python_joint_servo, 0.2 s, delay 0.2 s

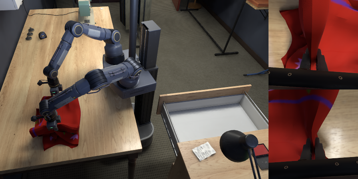R joints -29 69 -8 67 -8 49 43, 549 71 897, 2 11 -99, -21 -97 -11, 7. L joints 23 58 19 63 -33 63 -8, 595 305 897, -3 -12 -99, -20 -97 13, 11. Torso joints 588. Base. Camera 473 1145 1980, -30 -64 -71, -92 39 4
right.servo_j([-0.512, 1.204, -0.135, 1.176, -0.134, 0.855, 0.758])
right.gripper.move(0.007)
left.servo_j([0.399, 1.019, 0.334, 1.103, -0.583, 1.092, -0.140])
left.gripper.move(0.011)
torso.move(0.588)
base.move(0.000, 0.000, 0.000)

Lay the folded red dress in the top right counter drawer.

right.servo_j([-0.512, 1.204, -0.135, 1.175, -0.134, 0.857, 0.757])
right.gripper.move(0.005)
left.servo_j([0.402, 1.064, 0.326, 1.121, -0.583, 1.034, -0.127])
left.gripper.move(0.006)
base.move(0.000, 0.000, 0.001)
